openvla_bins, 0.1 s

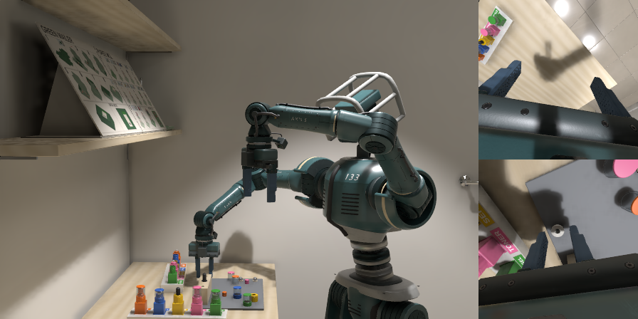R -130 430 2080, 0 100 9, 99 1 -14, 36. L 51 91 1445, 0 100 7, 48 7 -88, 110. Base. Camera 1485, 0 -100 -7

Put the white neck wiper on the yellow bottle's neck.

128 130 128 128 128 128 83 128 128 128 128 128 128 255 128 128 128
